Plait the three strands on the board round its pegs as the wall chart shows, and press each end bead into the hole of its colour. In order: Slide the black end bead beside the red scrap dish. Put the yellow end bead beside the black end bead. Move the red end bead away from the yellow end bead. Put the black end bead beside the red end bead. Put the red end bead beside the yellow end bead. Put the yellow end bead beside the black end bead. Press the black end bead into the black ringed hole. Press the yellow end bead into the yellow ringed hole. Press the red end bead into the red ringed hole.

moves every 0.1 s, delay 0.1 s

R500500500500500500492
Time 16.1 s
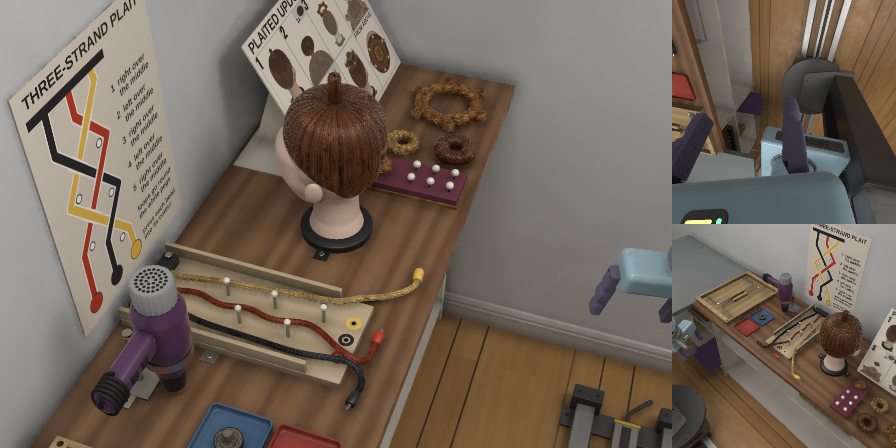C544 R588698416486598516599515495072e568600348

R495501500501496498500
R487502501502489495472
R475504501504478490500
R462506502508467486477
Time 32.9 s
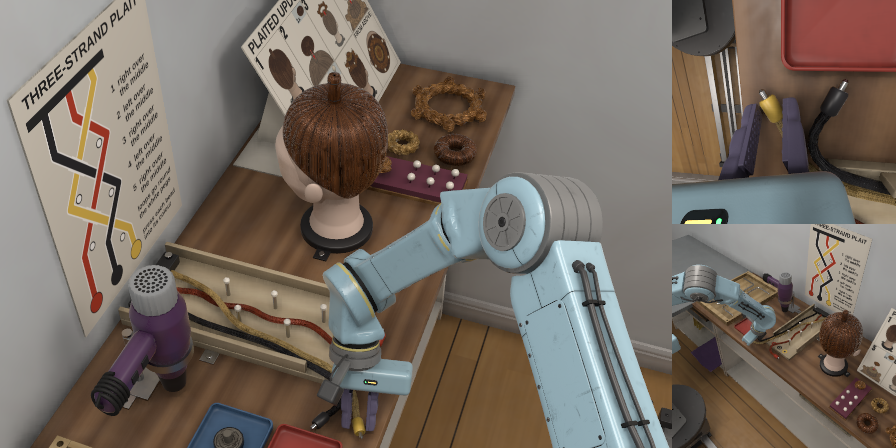C544 R498759423493590457401500516021e546655411

R503480520517503502504e507471486
R505482527525506502500e505467482
R507487533531508501505e494466476
R507492537531509498500
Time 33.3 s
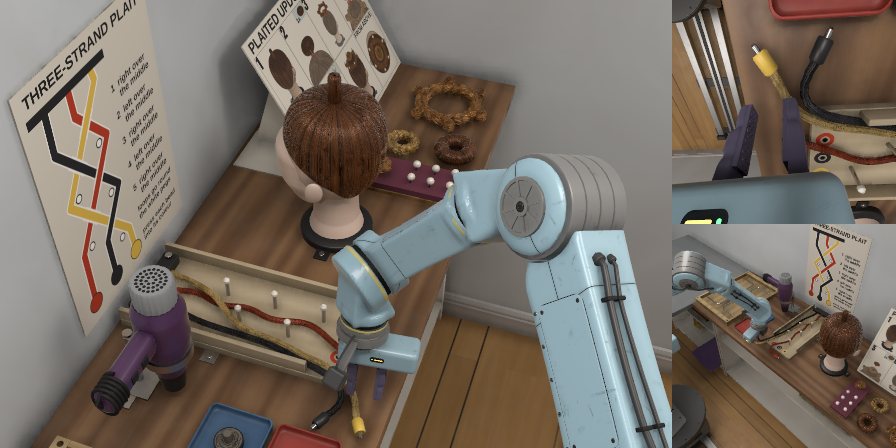C544 R501751432489598485403493522027e548644405

R507495541529510495500
R507499543524509492500e452495480
R508504542518508488500e453511490
R507507536512507487500
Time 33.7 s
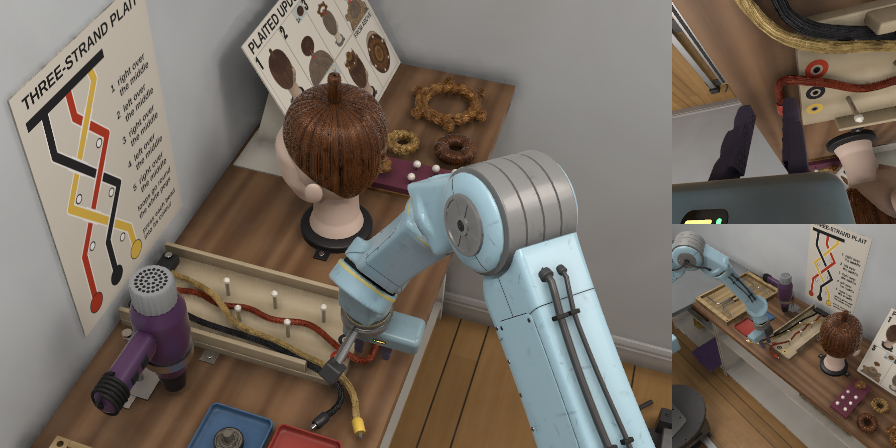C544 R504750450500597525405492531028e534636395

R504506524507505491500
R503503514504503494500
R502501506
hold
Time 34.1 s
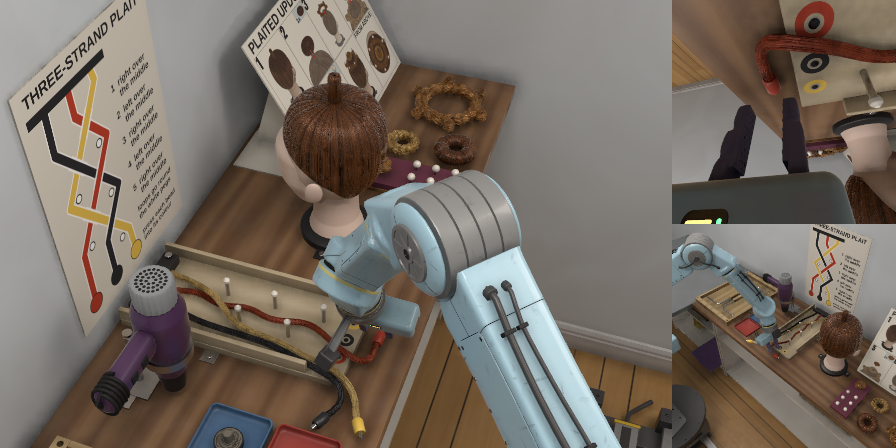C544 R506752459513594533407500537028e522642395

hold
hold
R500505501
R501510502
R501515503
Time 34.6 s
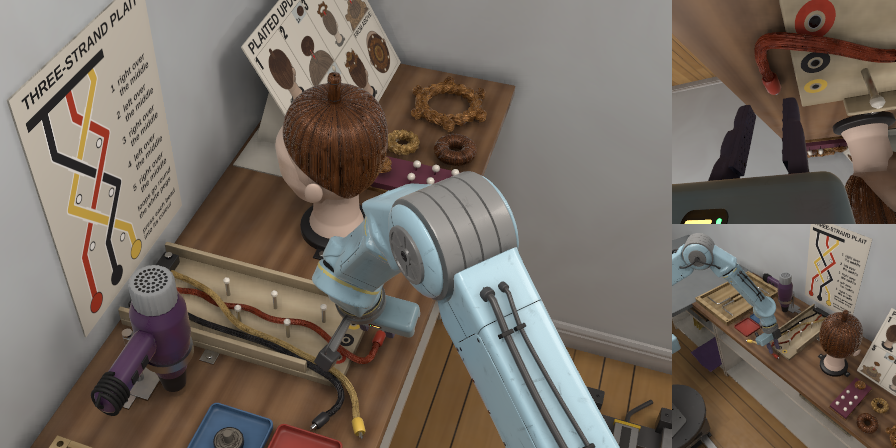C544 R506753459514593533407500537028e521643395

R501516504500501500500
R501514503
R501511502
hold
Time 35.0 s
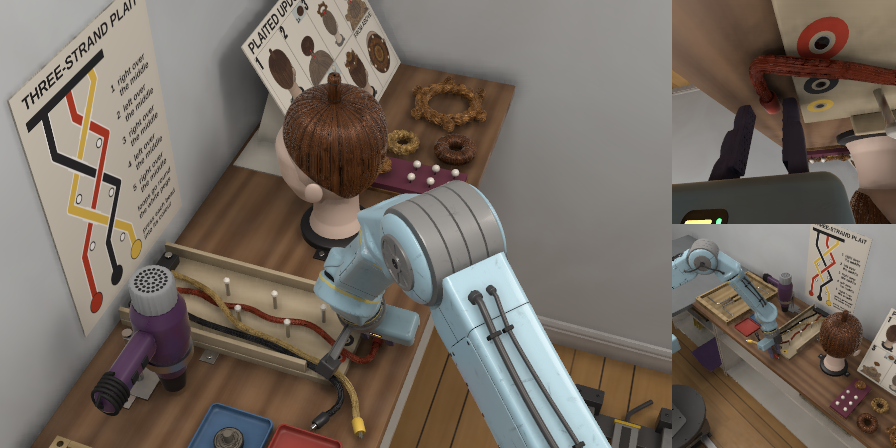C544 R507759461514593533408500538028e520648398

R501502500500500500481
R502500499
R503500499
hold
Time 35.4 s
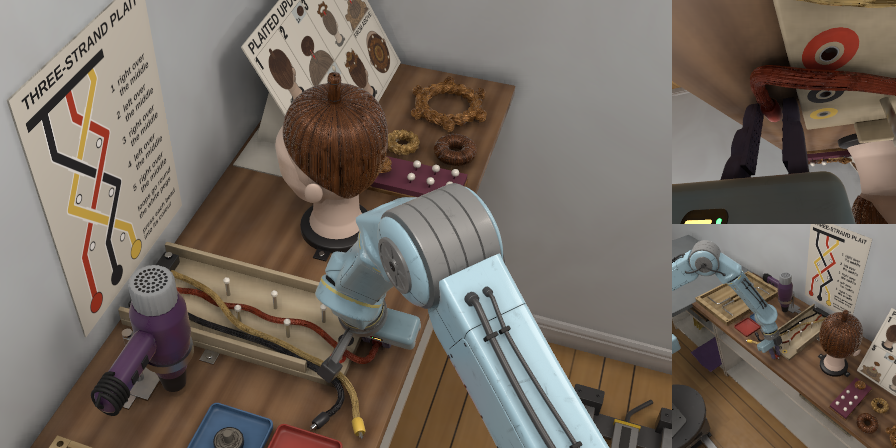C544 R507761461514593533407500538015e519649398

hold
hold
R500492500
R499483500500500501500
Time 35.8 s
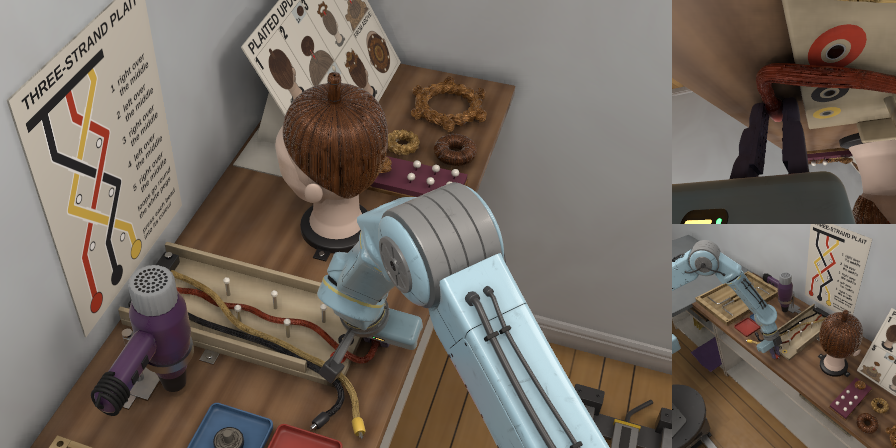C544 R508761461514593533407500538015e519649398

R496475500500502504500
R491468501501504508500
R484459501501505513500
R479452501502506516500
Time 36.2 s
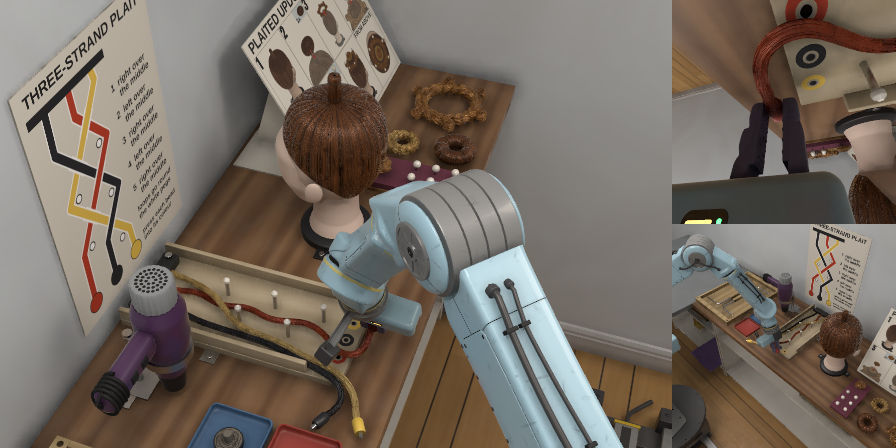C544 R506750461509594533409494541015e524642395

R479450501502507517500
R478449502503507517500
R477450504503507515500e521479488
R474451505502506513500
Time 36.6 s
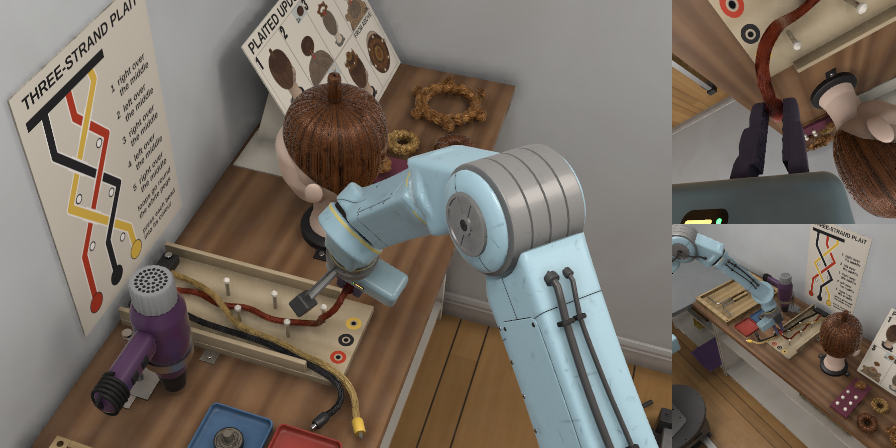C544 R497728462489592537418471549015e534629389

R474453507500506509500
R472454508499505506500
R469455508499505505500
R470456509499505505500
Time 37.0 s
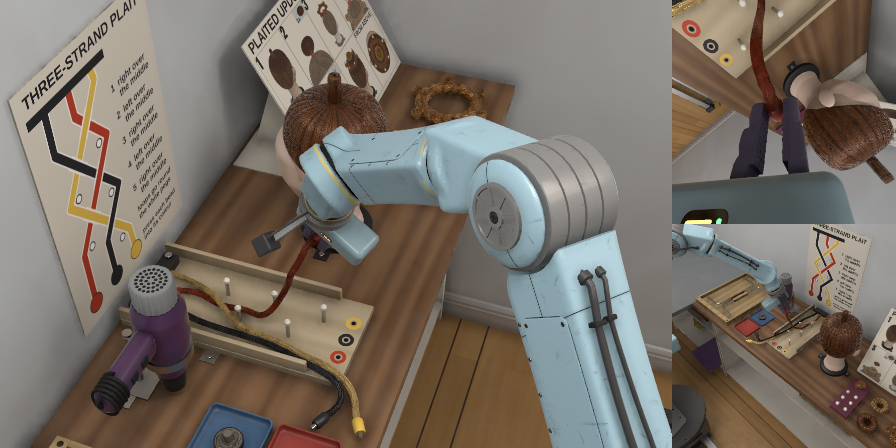C544 R485707464479589540428459556015e537624385

R470455509499505505500
R471456510499505505500
R471457514499505505500
R476463518499505504500
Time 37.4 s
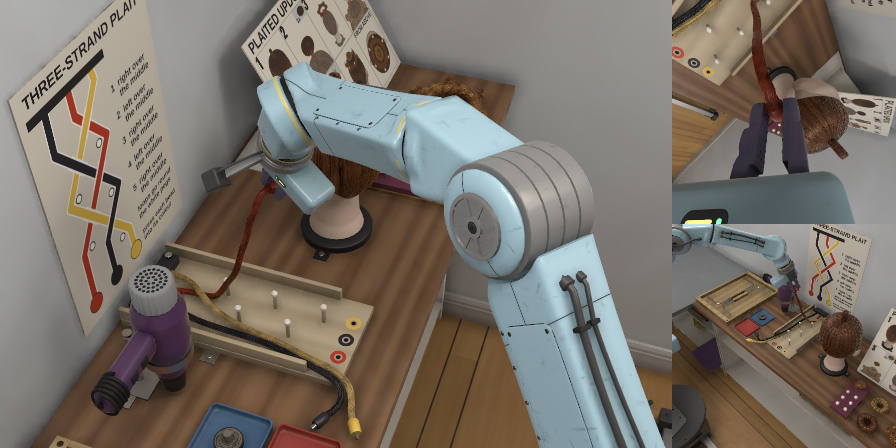C544 R472686468476588540436454562015e532626384

R487477525500504502500
R497491531501502500500
R503500534
R511508534502501499500
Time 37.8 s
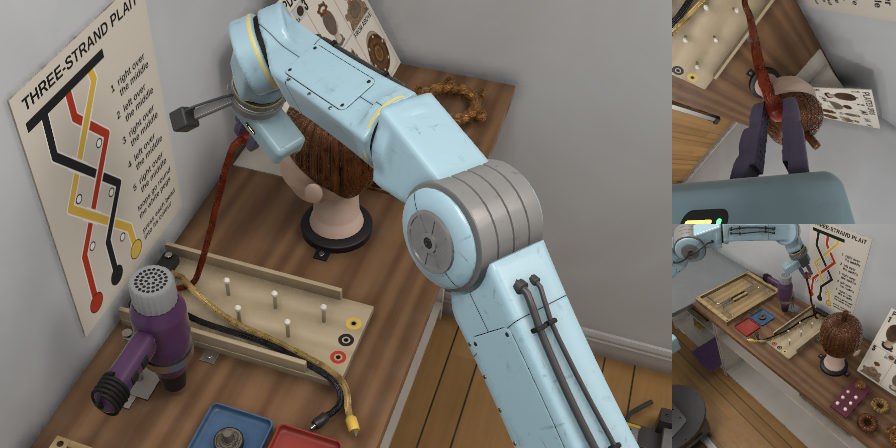C544 R466675479475588541441453566015e524637391

R520518535502501498500
R525523525502501498500
R523525509502500498500
R521521496502499498500e523477495
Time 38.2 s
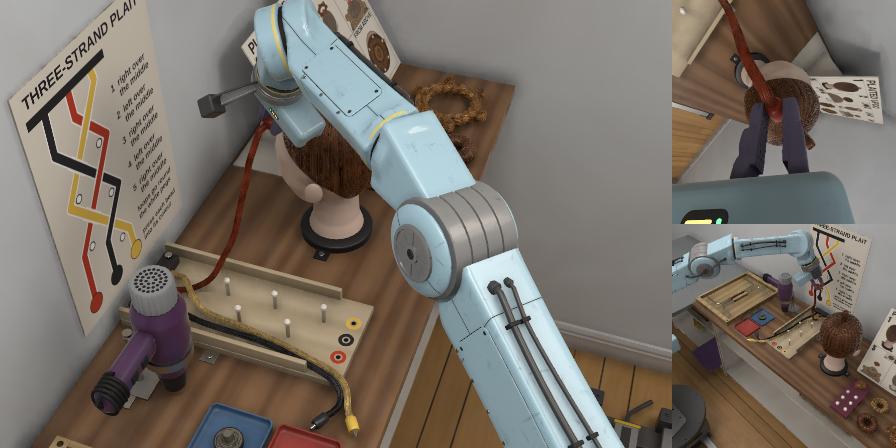C544 R473683493478588543441453566015e524649400

R522524493501499498500e523479495
R528532491500499498500e522479494
R531536486500498497500e521480493
R530540482500498497500
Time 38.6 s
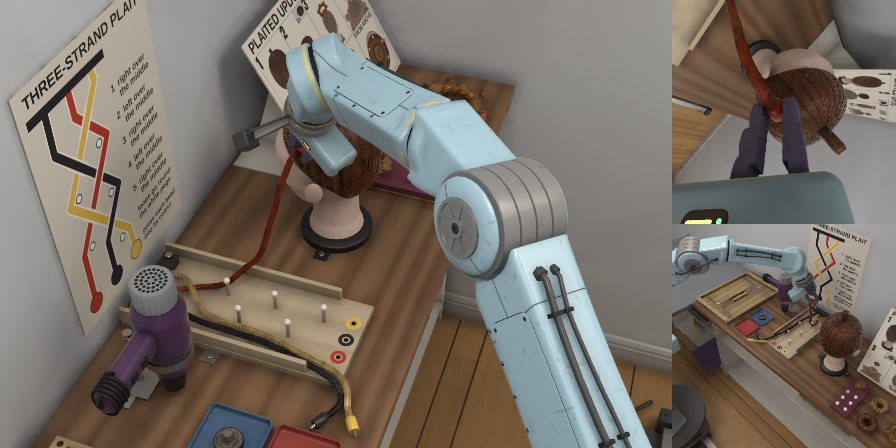C544 R484694490480587544438454564015e534639397

R527542479499498496500
R526543477499498495500
R525543479499498494500
R524542484497500492500
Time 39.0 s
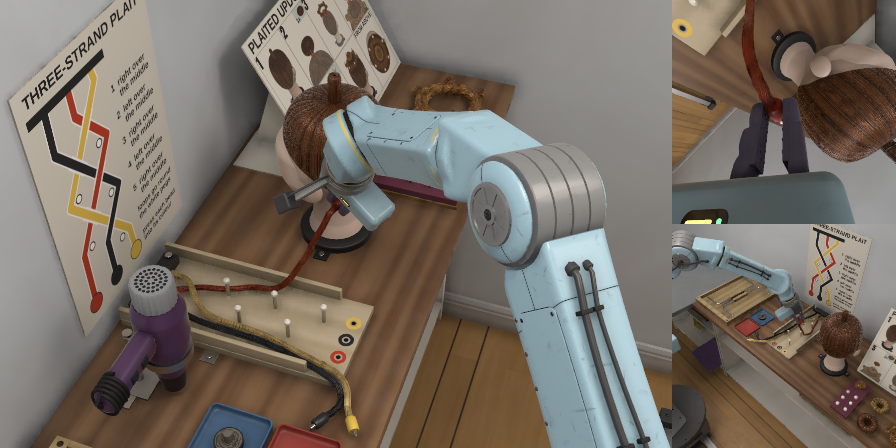C544 R496713481484589543434458562015e539633395

R521541492495502489500
R520541500494504487500
R521540505494505485500e482528515
R519534510494505487500e485531516
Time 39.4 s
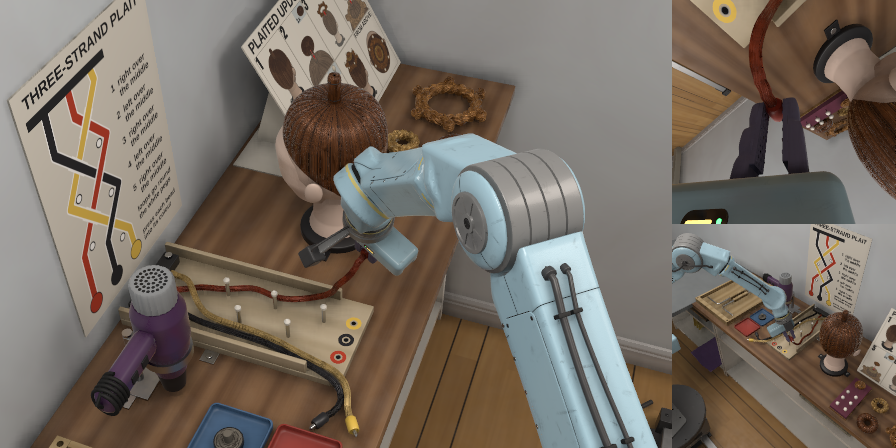C544 R506732477499593537430473566015e535638397

R518531513495505489500e487533517
R516528516495505490500
R517526517496506491500
R516524518497505493500
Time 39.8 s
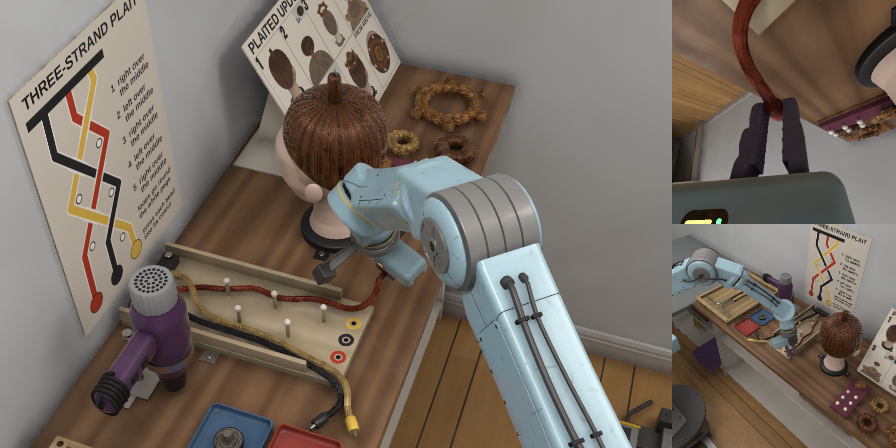C544 R514746483518594528432491573015e529653405

R515523518498504495500
R514521517498503497500
R511519515499502498500
R506515509
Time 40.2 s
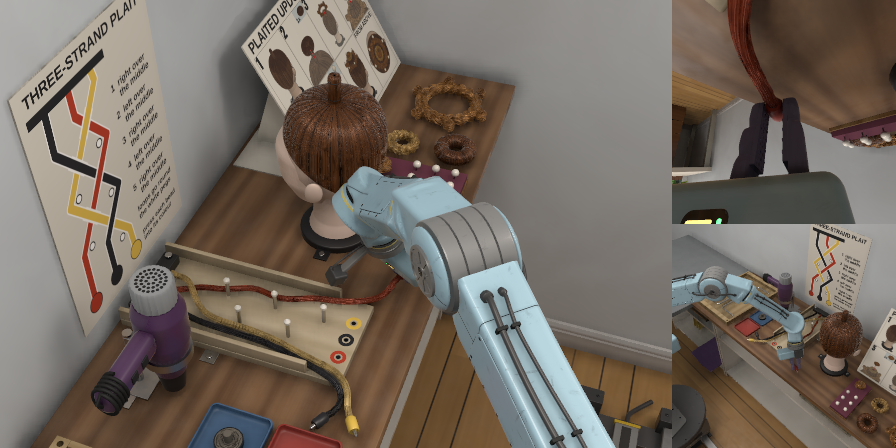C544 R521756490527594522436500577015e529668411

R501512503
R500506501
R500502501500501500510
R500501501500501500506
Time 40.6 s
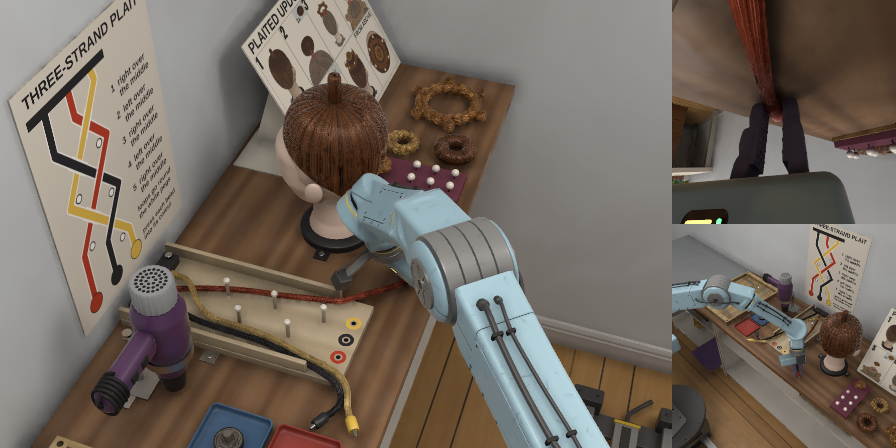C544 R522761492528593522437501578015e529674413

R499500501
hold
hold
hold
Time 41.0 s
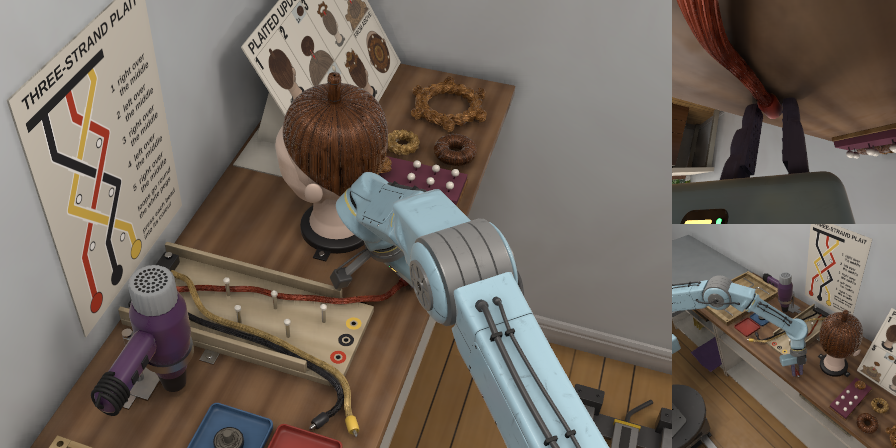C544 R522761493528593522438501578021e529675413

hold
hold
hold
R499493499
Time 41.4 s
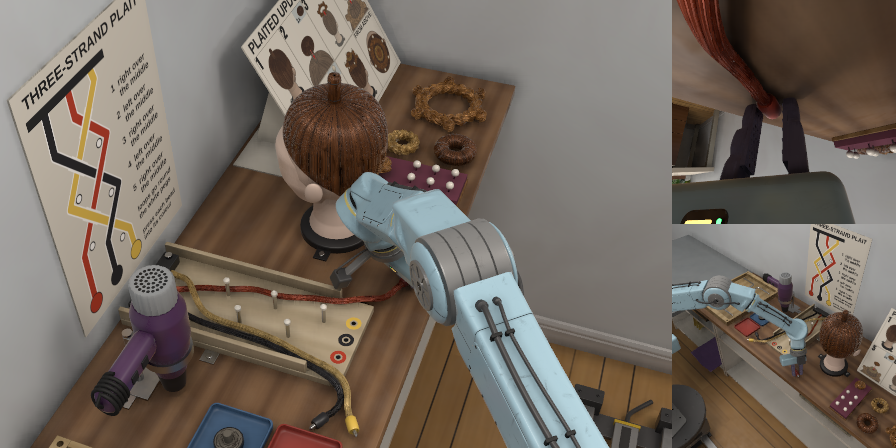C544 R522761493528593522438501578021e529675413

R497486497501499501503
R493480489503499505500
R488478481504499510504
R485480473506498515500
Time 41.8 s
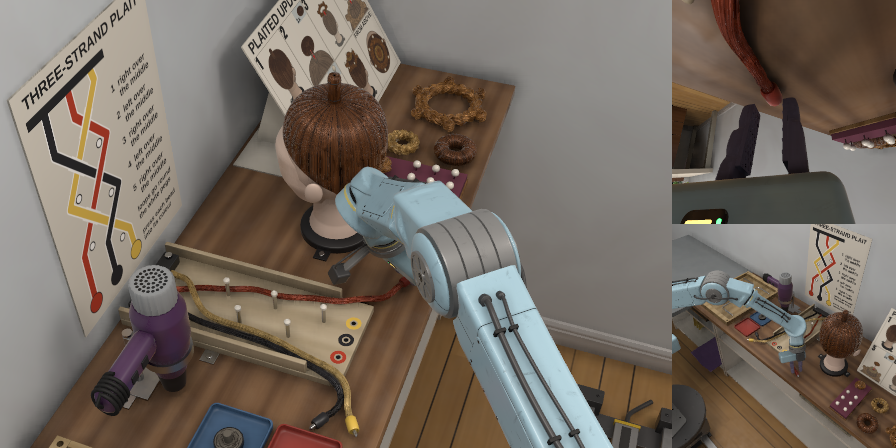C544 R521756491525594524437497578024e529668411

R484484468507497518500
R482486464507496518500
R479487460506496517500
R478490457504496513503
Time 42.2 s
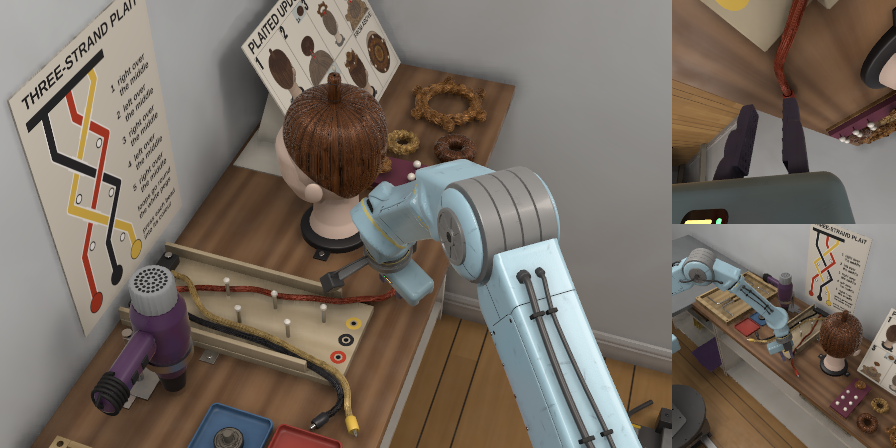C544 R513748477500594535438473573025e534646403

R478493456501495509500
R477497455497494506500
R478501455492494504500e509490495
R477506455485494503500e519499506
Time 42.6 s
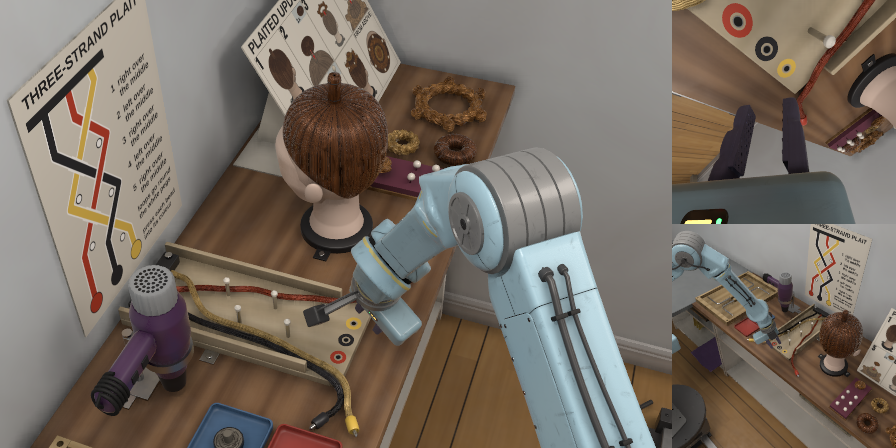C544 R503745458484592537438462568028e535635395

R479510457477493503500e525510517
R478513458471492504500
R479513459468493505500
R483511465470494504500
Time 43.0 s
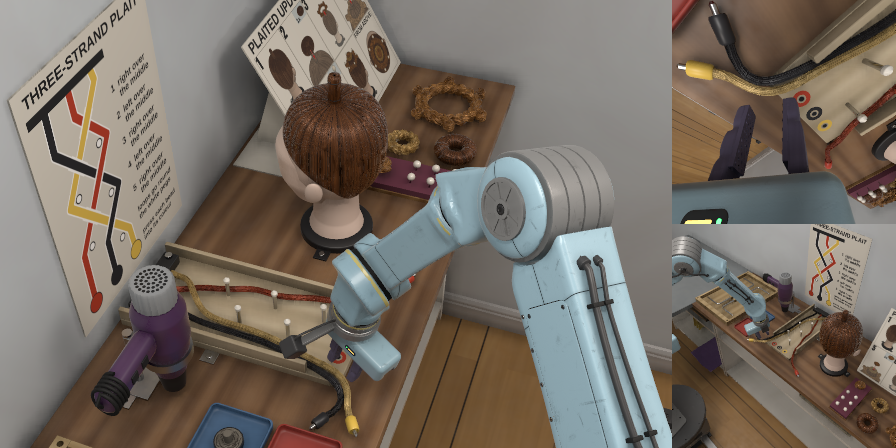C544 R492749439476597505432480571028e544638400

R488507477478496503500
R493505487487498502500
hold
hold
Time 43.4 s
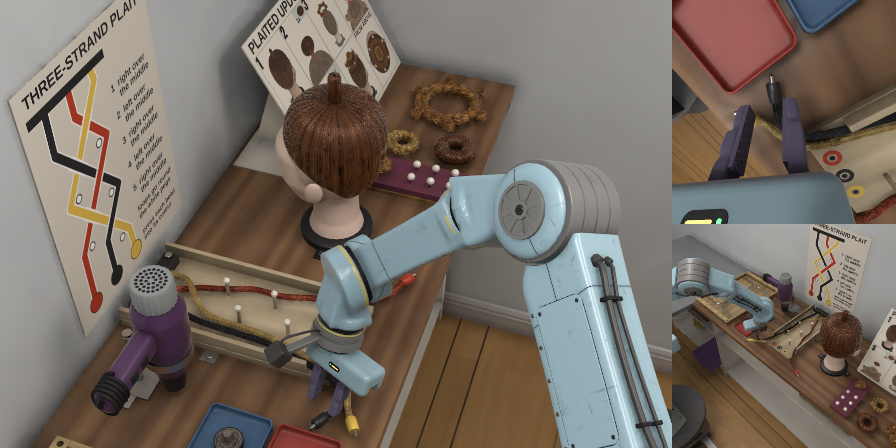C544 R487752428472592472428500570028e549649408

R500500500
hold
R500503500500501500500
R500507500500503500500
R500512500500504500500
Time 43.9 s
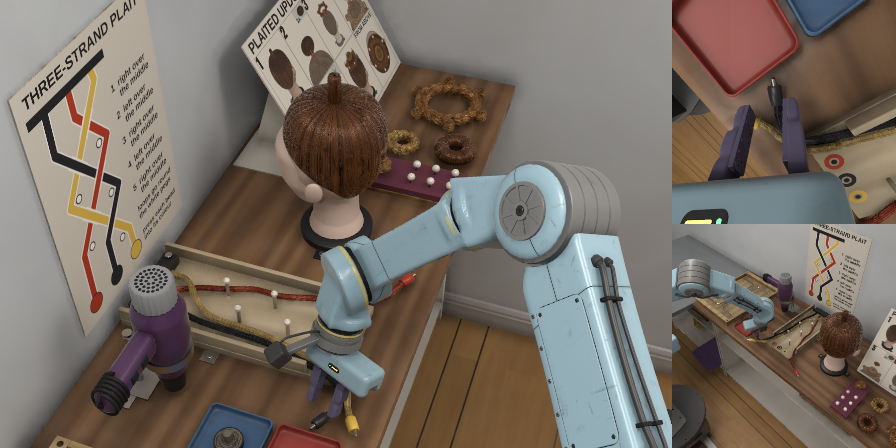C544 R487752427471591471429500570028e549650408

R499516500500504500500
R499516499500503500500
R499513499
R499508499
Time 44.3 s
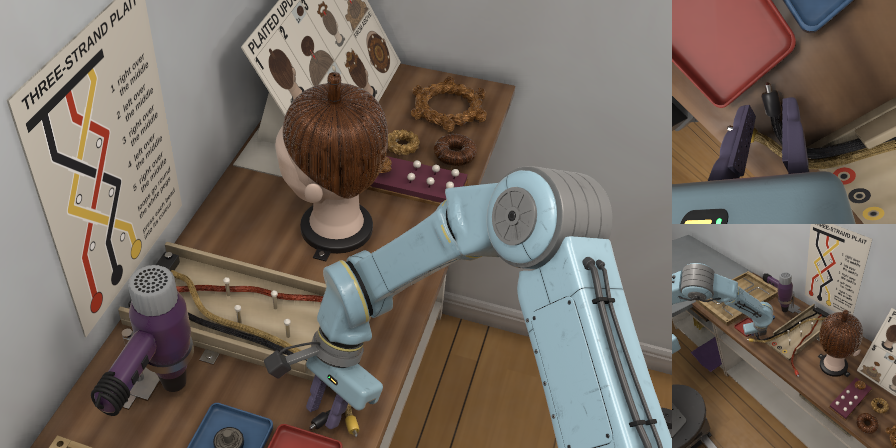C544 R486759427470591473433500574028e548653410

hold
R501500499500500500481
R502500498
R502500498
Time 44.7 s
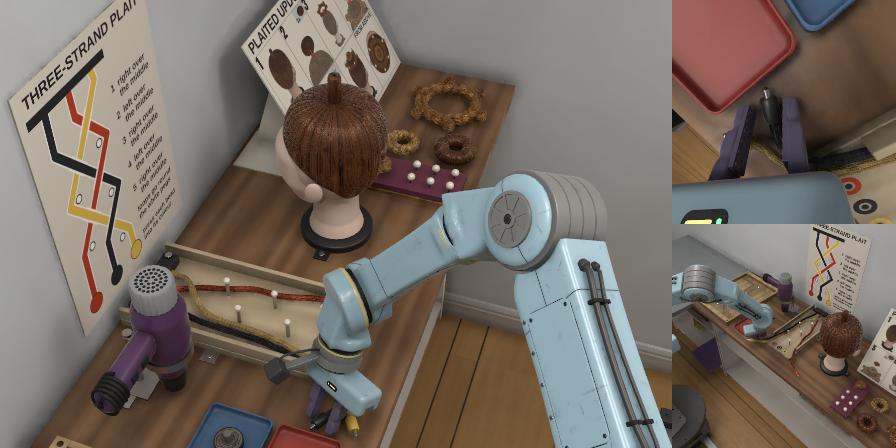C544 R486761427470591473433500574025e547654411

hold
hold
hold
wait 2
R500493500
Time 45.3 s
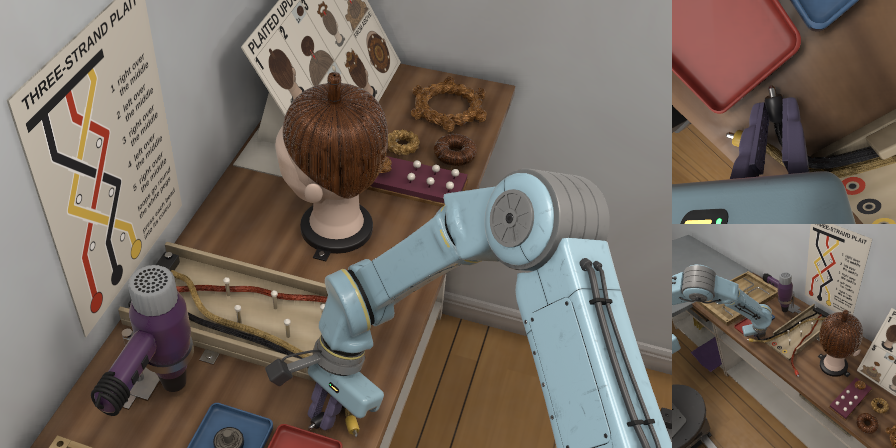C544 R487761426470591473433500574014e548654411

R500485501501499500500
R499477506506496498500
R497471513512493497500e492474483
R495463521519489496500e487467476
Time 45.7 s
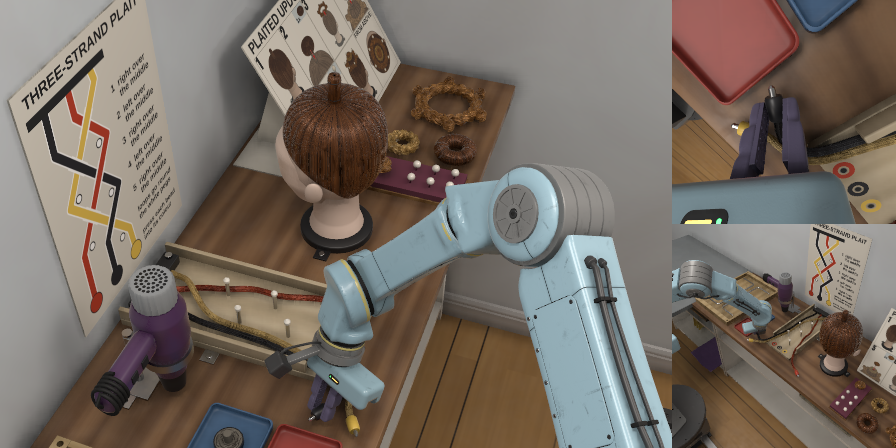C544 R487755427472593475431498572014e547649408

R495459527525487496500e483463470
R493456529528487497500e484463467
R493455529528488498500
R490453528525488499500
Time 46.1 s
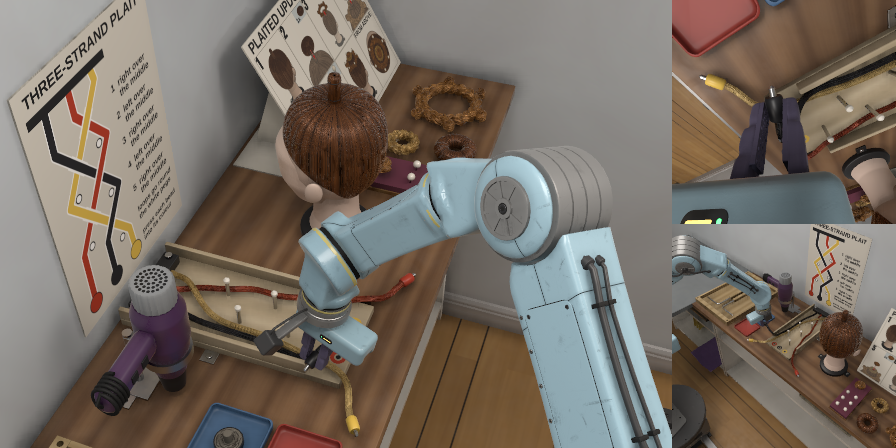C544 R484738438479598504419480555014e541634396

R487453525521488500500
R484454522515488499500
R480454518510488498500
R478455516508488497500
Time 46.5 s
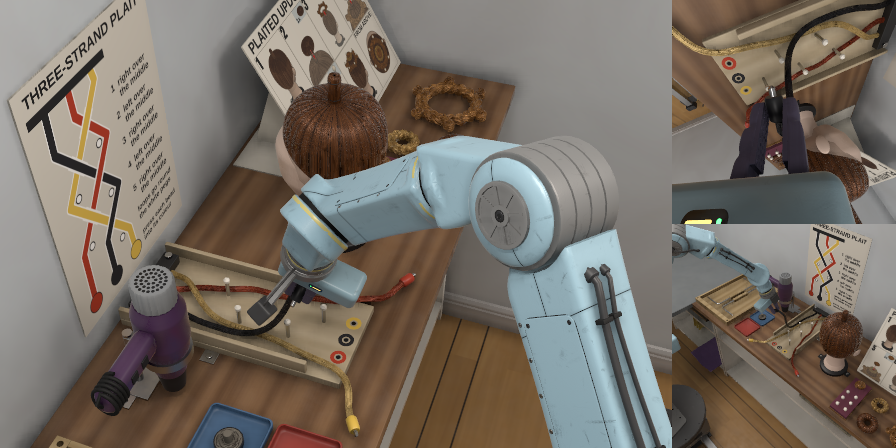C544 R479717449477592531410468530014e538624385

R478455516507487497500e499500499
R479455518507486496500e499503503
R484460522508485496500
R498474530509481493500
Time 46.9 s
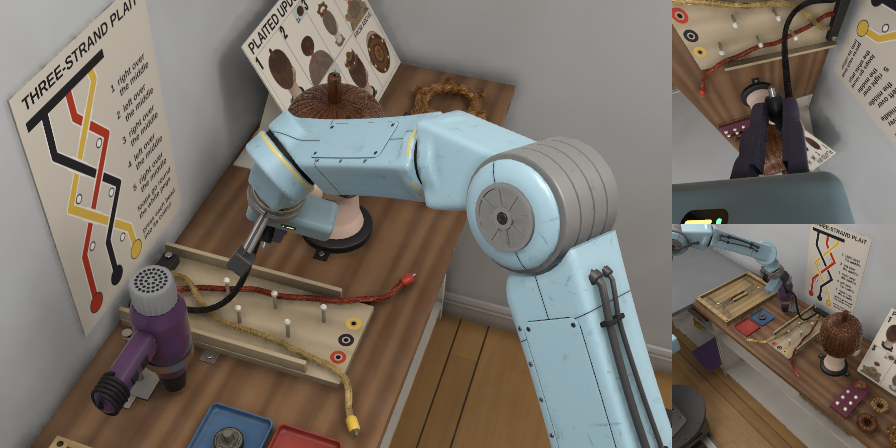C544 R470697456476590536405471508014e537624385

R514491539510478489500
R525508542510476487500
R528521535509475487500
R529532524508476487500
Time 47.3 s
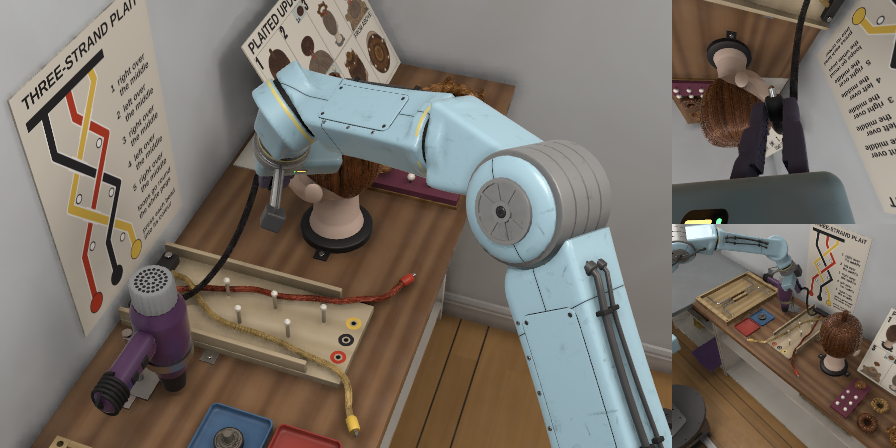C544 R474691472477588541404487473014e539630392

R529540516507477487500
R527544507505477487500e517513515
R527545501503476486500e517514515
R526542493499475484500e514513513
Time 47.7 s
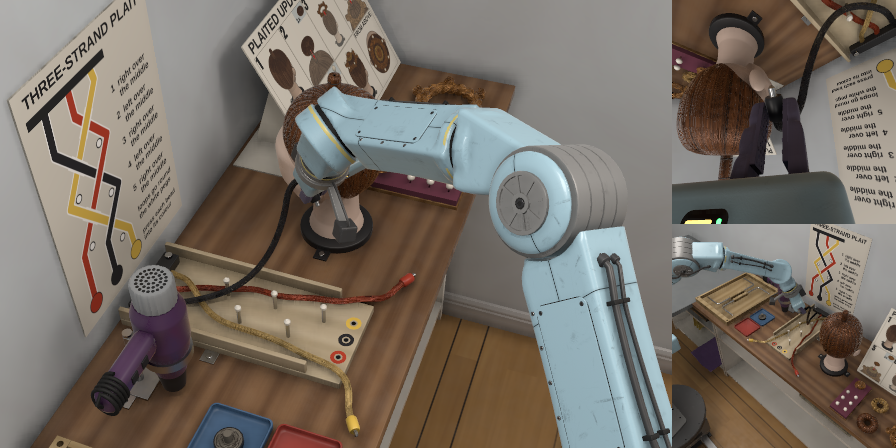C544 R487707479480589542420510441014e546636399

R524538486495475482500
R523535483494475480500
R522532484493476480500
R522532486492476479500
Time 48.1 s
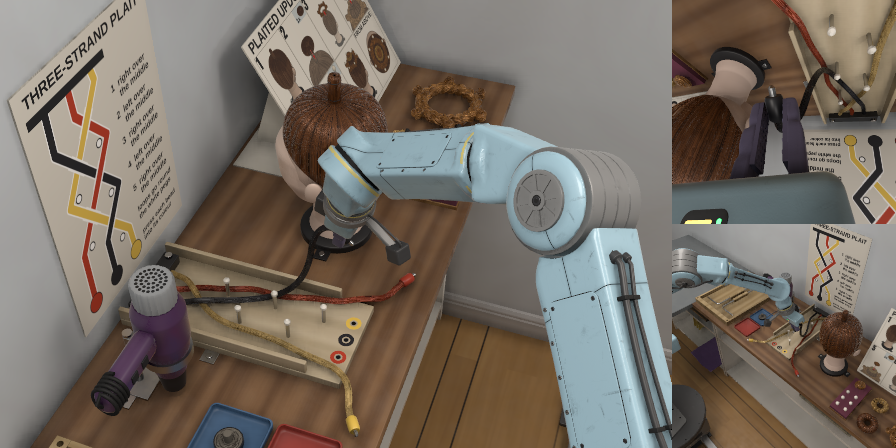C544 R498725475491595531453523415014e550641404

R521530490491477479500
R520528494490478479500
R519527498490478479500
R519527501491479480500
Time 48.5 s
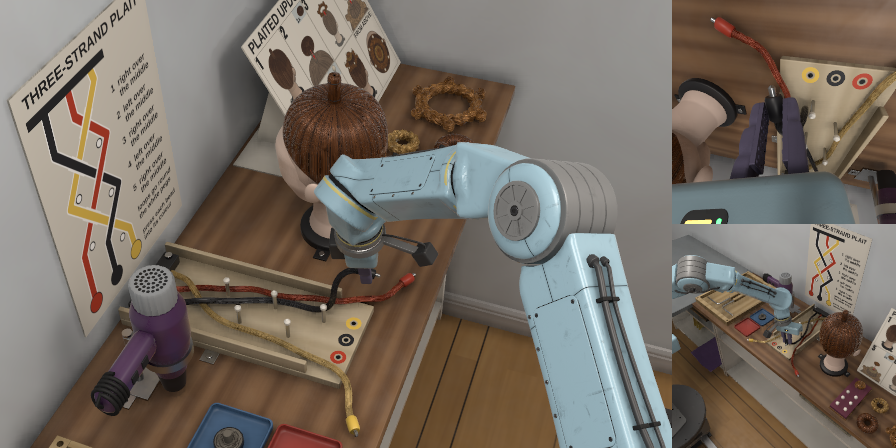C544 R507738470513598517493518402014e546648407

R519527503493479483500
R517525505496482487500
R517524507498484491500e499516507
R514523508498487494500e503517508
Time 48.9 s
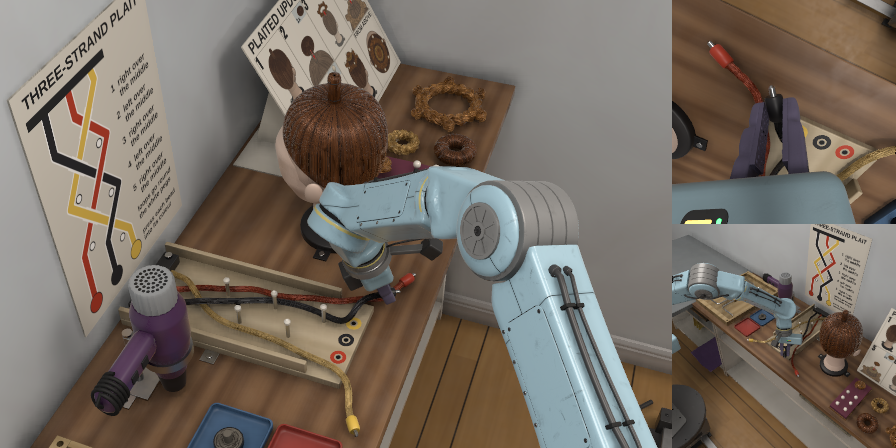C544 R515750471533593514526505404014e540658411

R512521507498490496500
R507517504499494498500
R503512501
R501507500500499500500
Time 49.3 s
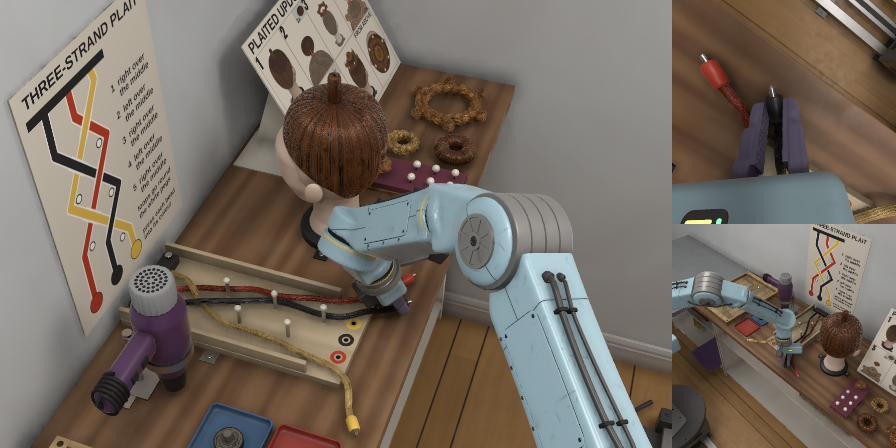C544 R520759474537591517541500409015e541664413

R500502500500499500510
R500500499500500500506
hold
R500500499
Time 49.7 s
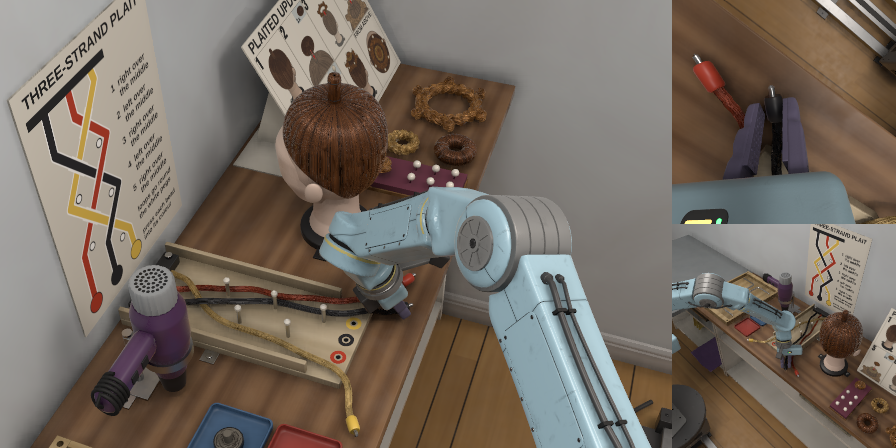C544 R521761473537591517542500409021e541665414

hold
hold
hold
hold
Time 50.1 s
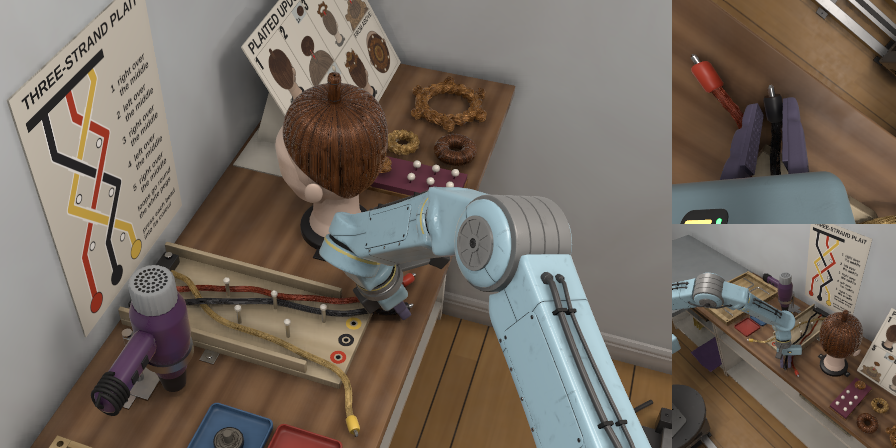C544 R521761473537591517542500409021e541665414

R499495499
R498489500500499500503
R499483506501496500500
R502482515501493499506
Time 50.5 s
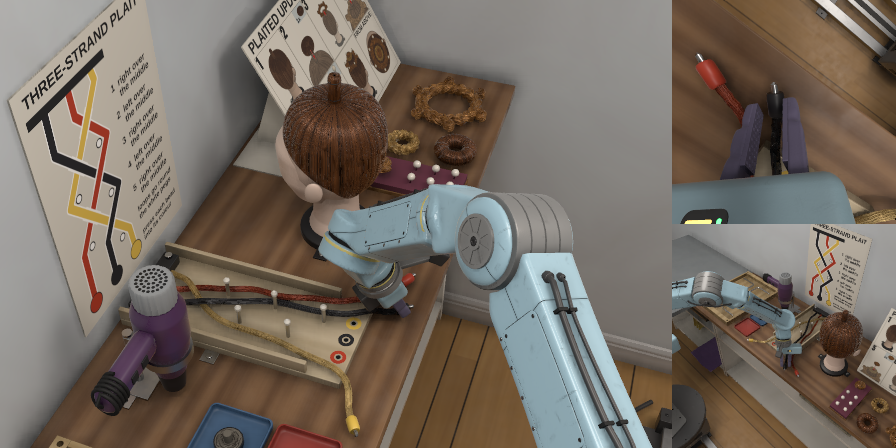C544 R520758473537591517542500409021e541663413

R506487525501489498500
R509493531501486498500
R508497526501487499500
R505498516501492499500
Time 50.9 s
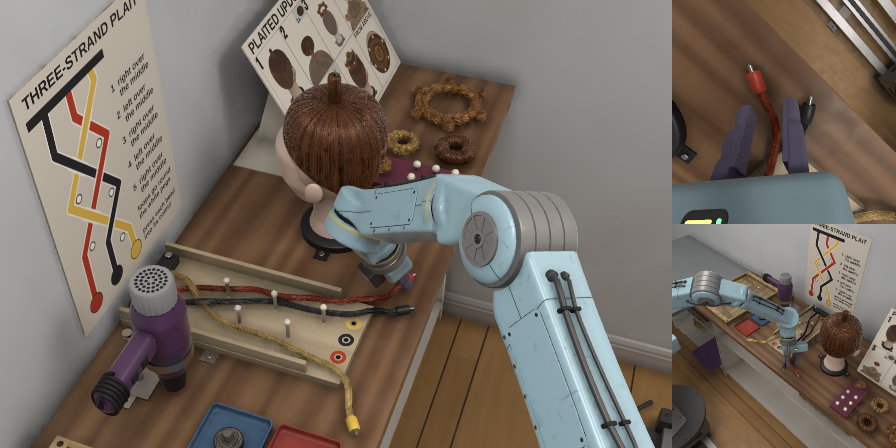C544 R523753483536590524556500417027e542663413

R502499507500496499500
R500500502500499500500
hold
hold
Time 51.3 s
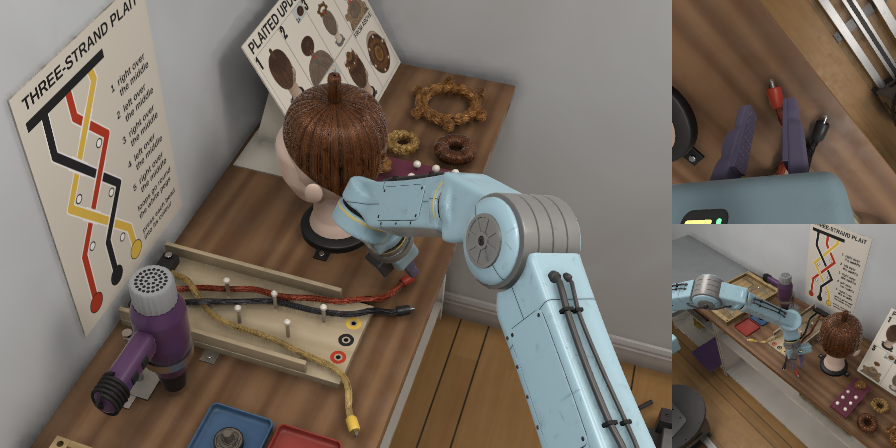C544 R524752487534590527562500422027e543665414

R500505500500498500500
R501510499500496500500
R502515500500496500500
R503516501500496500500e506509504
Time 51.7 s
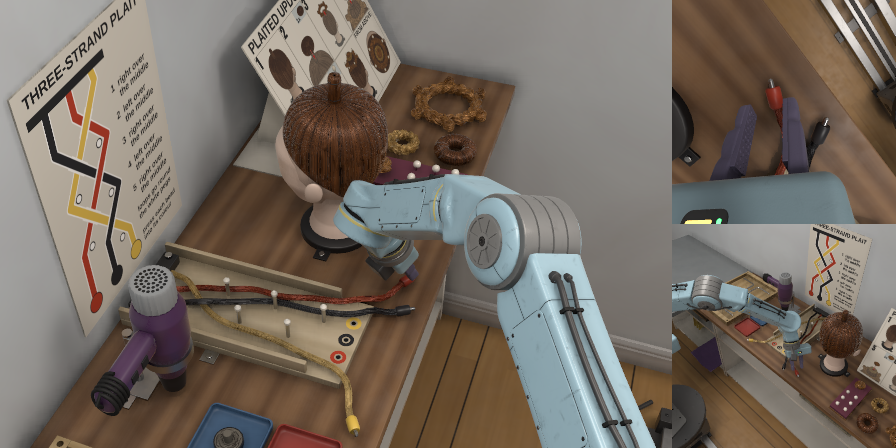C544 R524754487534590528565500424027e544665414

R503514501
R502510501
R500506501
R500502501500500500482
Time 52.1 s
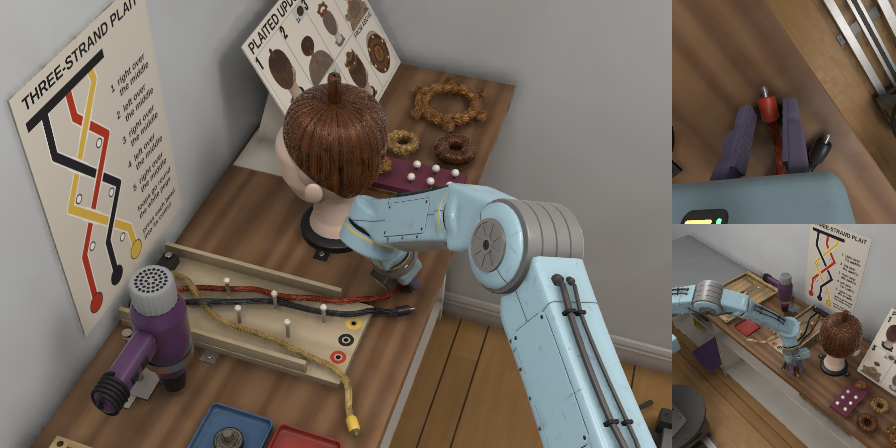C544 R525760487533590529567500426027e545669416

R499500502
R497500503
hold
hold
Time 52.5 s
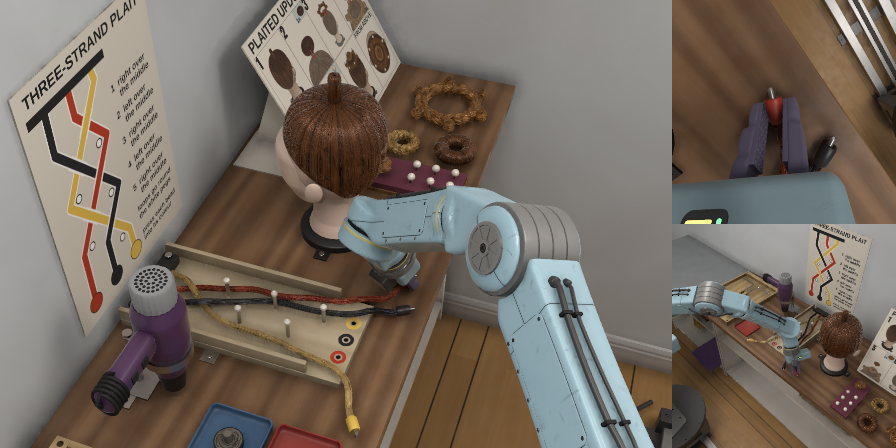C544 R525761488533590529567500426015e544670416

hold
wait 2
R499494497
R497487493500501501500
R494480489501504504500
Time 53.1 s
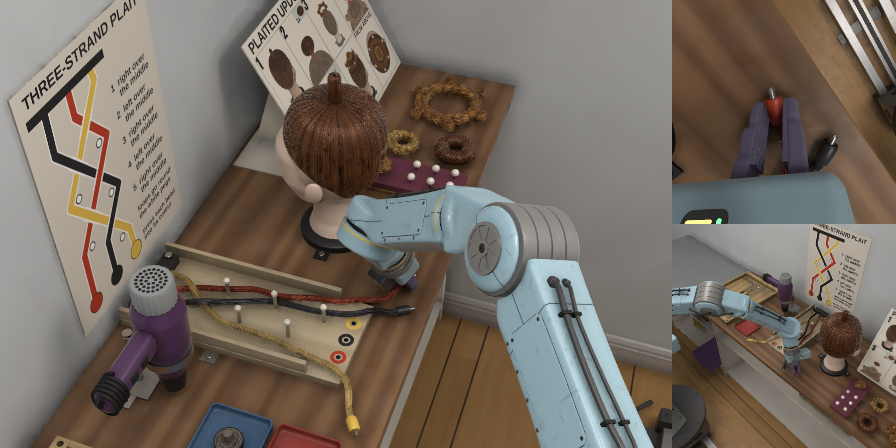C544 R524760488533590529567500426014e544669416

R491475486501508508500
R485467480502514514500
R480462476503518520500
R476460476505519521500e520462484
